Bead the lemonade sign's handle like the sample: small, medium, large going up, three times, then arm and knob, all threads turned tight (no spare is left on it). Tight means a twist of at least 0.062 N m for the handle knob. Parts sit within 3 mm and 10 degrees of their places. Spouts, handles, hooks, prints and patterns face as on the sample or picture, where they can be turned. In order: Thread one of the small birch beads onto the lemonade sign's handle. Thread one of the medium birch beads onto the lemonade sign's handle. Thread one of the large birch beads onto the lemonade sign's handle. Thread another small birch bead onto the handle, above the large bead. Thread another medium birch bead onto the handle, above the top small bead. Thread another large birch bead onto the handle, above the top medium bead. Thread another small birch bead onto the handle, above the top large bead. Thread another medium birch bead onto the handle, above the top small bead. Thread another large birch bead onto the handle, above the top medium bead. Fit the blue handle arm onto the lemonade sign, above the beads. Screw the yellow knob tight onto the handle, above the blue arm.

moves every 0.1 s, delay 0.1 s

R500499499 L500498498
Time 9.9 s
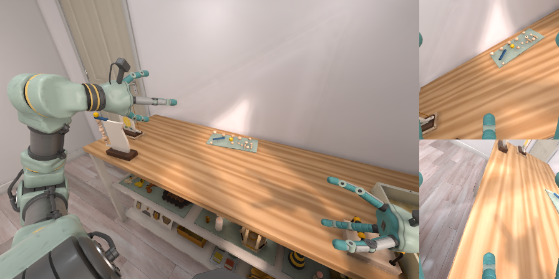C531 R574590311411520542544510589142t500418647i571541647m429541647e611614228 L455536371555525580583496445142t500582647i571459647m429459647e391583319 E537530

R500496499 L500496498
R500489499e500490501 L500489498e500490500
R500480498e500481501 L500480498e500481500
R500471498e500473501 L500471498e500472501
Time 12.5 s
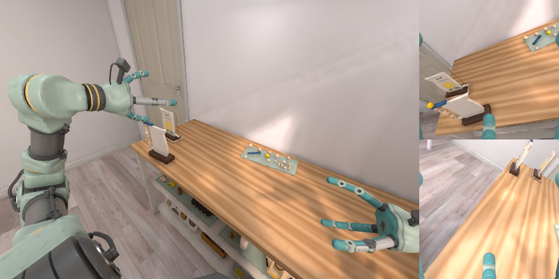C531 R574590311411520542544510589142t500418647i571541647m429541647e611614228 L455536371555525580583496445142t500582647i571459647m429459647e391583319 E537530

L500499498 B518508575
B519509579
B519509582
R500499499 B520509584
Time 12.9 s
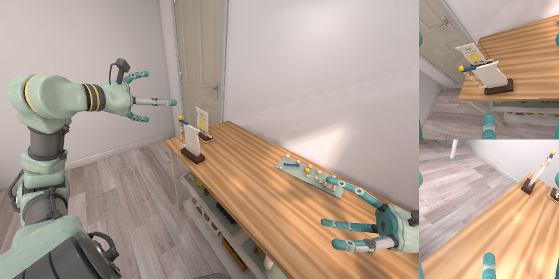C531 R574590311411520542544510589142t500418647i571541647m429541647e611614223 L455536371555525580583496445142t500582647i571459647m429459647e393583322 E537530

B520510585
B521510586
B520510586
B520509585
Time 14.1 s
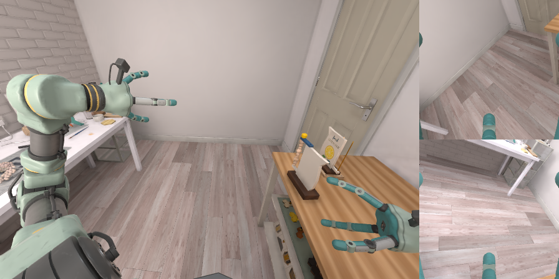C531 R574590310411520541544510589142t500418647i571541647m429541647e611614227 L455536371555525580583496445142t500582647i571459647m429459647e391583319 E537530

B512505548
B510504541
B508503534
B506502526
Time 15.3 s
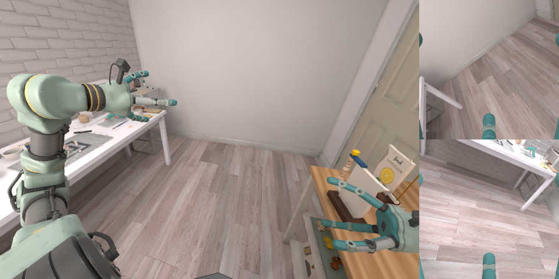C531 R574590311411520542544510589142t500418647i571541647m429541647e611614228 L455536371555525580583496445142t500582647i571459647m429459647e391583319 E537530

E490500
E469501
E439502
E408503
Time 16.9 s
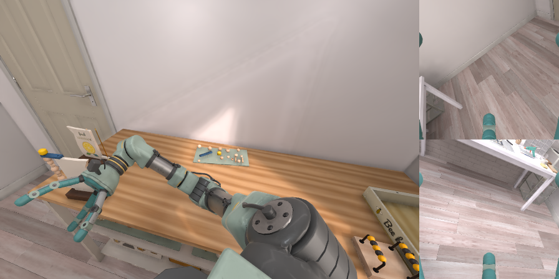C533 R412589299462520410409510541142t500418647i571541647m429541647e494613339 L357535178418525552552496585142t500582647i571459647m429459647e411582116 E445533

hold
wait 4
R502499501
R503500504502500501500
R504502508504501502500
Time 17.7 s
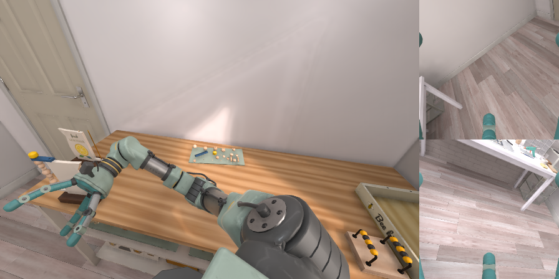C533 R411589298463520409409510539142t500418647i571541647m429541647e492613339 L358535175417525550551496586142t500582647i571459647m429459647e413582114 E444533

R506504513507501504500e508493510
R508506517510501505500e513490514
R511507522512501507500e517486518
R513509528515501508500e520484520
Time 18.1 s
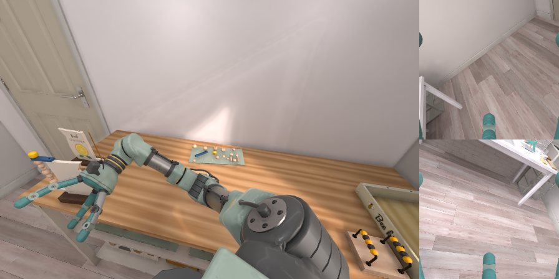C533 R413591303461527412409501541142t500418647i571541647m429541647e496610344 L358535175417525550551496586142t500582647i571459647m429459647e413582114 E444533

R516510533518501509500e524481522
R519511538520500509500e528478524
R523511543523500509500e532474525
R527511549525499509500e536471525
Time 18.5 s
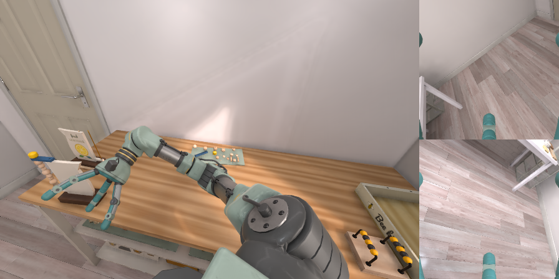C533 R418596315457541420410483540142t500418647i571541647m429541647e505604351 L358535175417525550551496586142t500582647i571459647m429459647e413582114 E444533

R531511553527498510500e540468524
R536509557528497509500e544465523
R542507560529496509500e549462521
R548505563531495507500e552459518
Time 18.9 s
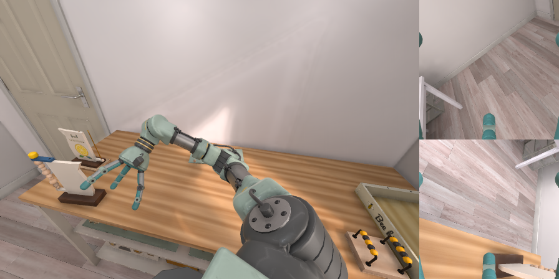C533 R429600334453559435412462528142t500418647i571541647m429541647e520593359 L358535175417525550551496586142t500582647i571459647m429459647e413582114 E444533

R554503565532494506500e555457514
R560500565532493504500e557456509
R567497565532491503500e560454504
R573494563532490501500e562453498
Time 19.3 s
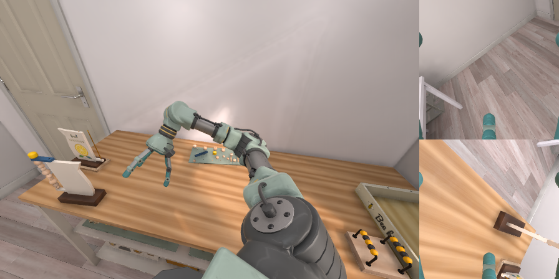C533 R447601356453577456414450505142t500418647i571541647m429541647e539578363 L358535175417525550551496586142t500582647i571459647m429459647e412582114 E444533

R579491560531490499500e563453492
R584488556530490497500e562455486
R589486552528489495500
R594485548527489493500
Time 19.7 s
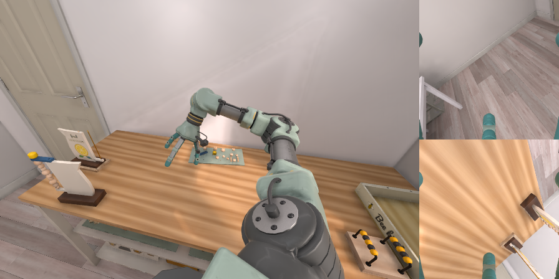C533 R474599377458589480414454478142t500418647i571541647m429541647e561563359 L357535175417525550551496586142t500582647i571459647m429459647e412582114 E444533

R600486547526490491500e559461470
R607488547525492489500e558465463
R615490546523494487500e553469460
R622492542521495484500e549471457
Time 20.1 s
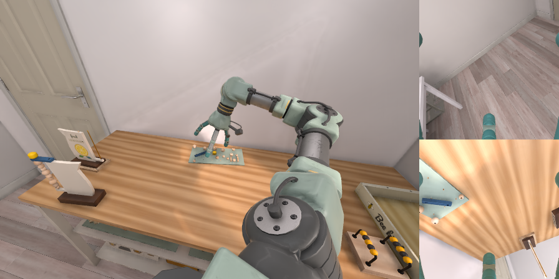C533 R504595392467595501413470460142t500418647i571541647m429541647e576553351 L357535175417525550551496586142t500582647i571459647m429459647e412582114 E444533

R626491535519496482500
R627490525516496481500
R625488515514496481500
R622487504511497481500e531480455
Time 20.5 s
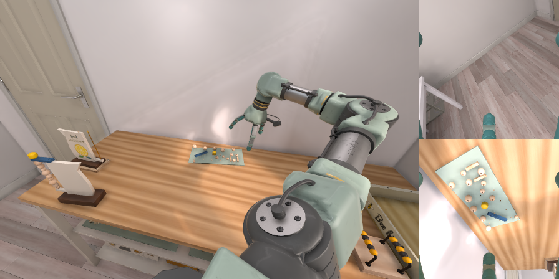C533 R545593404486597520412497452142t500418647i571541647m429541647e591544336 L357535175417525550551496586142t500582647i571459647m429459647e412582114 E444533

R617486495508497481500e527481455
R610486487506498482500e523482457
R601487481504498483500e520486459
R590488477503498484500e517488462
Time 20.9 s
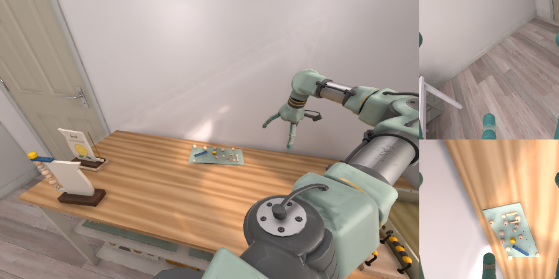C533 R584589404505596529415519450142t500418647i571541647m429541647e601537321 L357535175417525550551496586142t500582647i571459647m429459647e412582114 E444533

R580489475501498486500e514490466
R569490475500499488500e511492470
R557491476499499490500e509495474
R545493479499499492500e506495481
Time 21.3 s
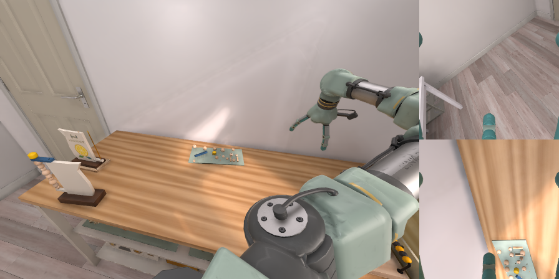C533 R613585395520593530421534449142t500418647i571541647m429541647e607534307 L357535175417525550551496586142t500582647i571459647m429459647e411582114 E444533

R532494484499500494500
R521496489500500496500
hold
hold
